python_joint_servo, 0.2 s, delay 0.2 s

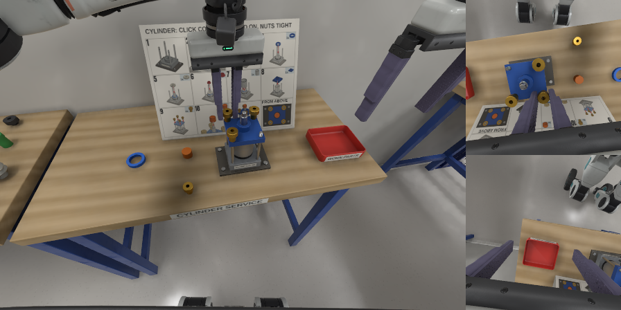R joints 123 54 -104 94 -70 102 -153, 455 -313 197, 0 0 -100, -21 98 0, 128. L joints 107 8 -95 69 -73 94 -108, 511 17 142, 0 0 -100, -20 98 0, 24. Torso joints 279. Base. Head 0 50. Camera 147 1 423, 64 1 -77, 1 -100 0
right.servo_j([2.149, 0.950, -1.817, 1.634, -1.221, 1.781, -2.672])
right.gripper.move(0.128)
left.servo_j([1.874, 0.145, -1.662, 1.198, -1.274, 1.640, -1.890])
left.gripper.move(0.024)
torso.move(0.279)
base.move(0.000, 0.000, 0.000)
head.move(0.009, 0.878)

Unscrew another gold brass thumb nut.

left.servo_j([1.879, 0.144, -1.670, 1.198, -1.266, 1.635, -1.767])
left.gripper.move(0.000)
